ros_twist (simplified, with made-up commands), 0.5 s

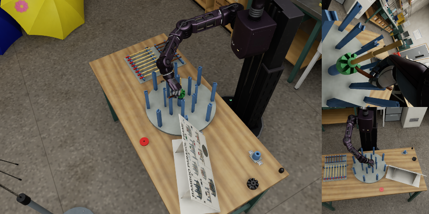R 533 121 152, 23 16 -96, -59 81 0, 3, tips 13 30 105, 20 46 105, 5 45 105, -8 34 51, -18 34 46. Base. Camera 798 999 1310, -12 -58 -81, -96 28 -6

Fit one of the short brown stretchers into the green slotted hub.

twist: {linear: {x: -0.001, y: -0.001, z: -0.004}, angular: {x: 0.00, y: 0.00, z: 0.00}}
gripper: {position: 0.008}
thumb: {thumb_x: 0.000, thumb_y: -0.019, thumb_z: 0.004}
index: {index_x: 0.000, index_y: 0.012, index_z: 0.003}
middle: {middle_x: 0.001, middle_y: 0.012, middle_z: 0.004}
ring: {ring_x: 0.000, ring_y: 0.000, ring_z: 0.000}
little: {little_x: 0.000, little_y: 0.000, little_z: 0.000}
cmd_vel: {linear: {x: 0.000, y: 0.000}, angular: {z: 0.000}}
